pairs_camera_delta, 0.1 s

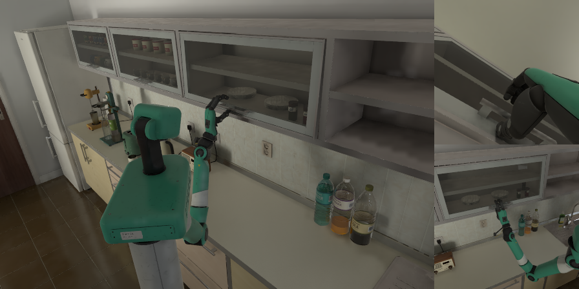R 41 -196 1478, 69 -59 41, -29 -75 -60, 55, tips 21 19 154, 30 94 155, 6 94 154. Camera 1163, -7 -89 -45

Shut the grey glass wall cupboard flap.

position x=+6 y=-1 z=+6 rotation rx=+0.5 ry=+0.4 rz=-0.6 grip=-2 thumb thumb_x=+0 thumb_y=+1 thumb_z=-1
